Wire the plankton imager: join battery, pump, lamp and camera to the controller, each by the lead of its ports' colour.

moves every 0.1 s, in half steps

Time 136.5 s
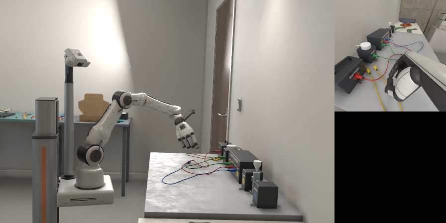C506 R551609776552585501502501400000t525556653i526577655m509562603r486557591l470556583e438535741

R450524580496496502500i499502502m499500503r500500502l500500502
R461536568
R474542552500498500500i500501500
R489538531
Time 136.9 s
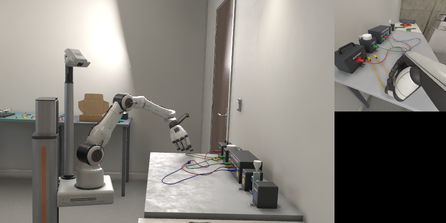C506 R544617790552585501503499400000t524554655i526580657m509562605r486557593l470555585e438539749

R494530515502498501500
R499518504
hold
hold
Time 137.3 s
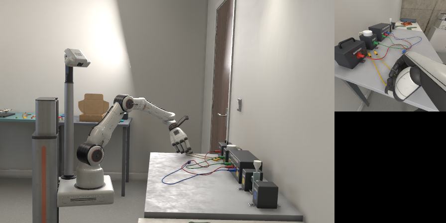C506 R544621792551586501504499400000t524554655i526580657m509562606r486557593l470555585e438540751

hold
Ri501499500
Rm499500500
hold
R498496496
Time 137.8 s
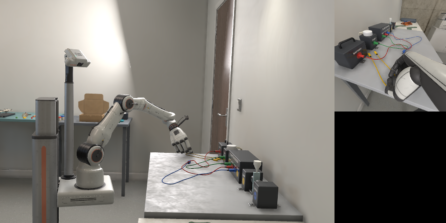C506 R544621792551586501504499400000t524554655i527579657m508562606r486557593l470555585e438540751

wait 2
Ri499500500m501500500
hold
R499500497
R499504497
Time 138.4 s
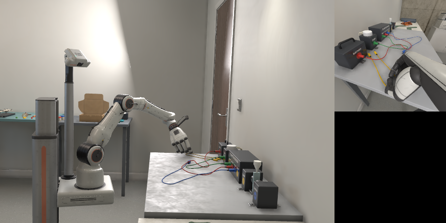C506 R544621792551586501504499400000t524554655i526579657m509562605r486557593l470555585e438540750

R498508499
R498508499
R498508499
R499508497
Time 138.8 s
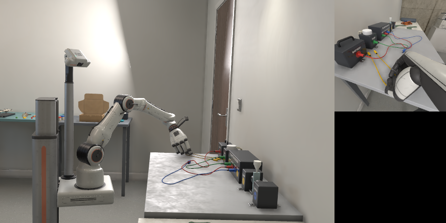C506 R544623792551586501504499400000t524554655i526579657m509561605r486557593l470555585e439541751

R499508497
R499508497
R499498497
R499496497t500500501
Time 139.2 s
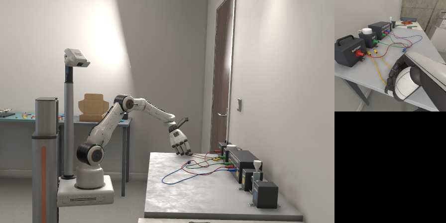C506 R544624792551586502504499400000t525554654i526579657m509561605r486557593l470555585e439541751

hold
hold
hold
hold
R465498498
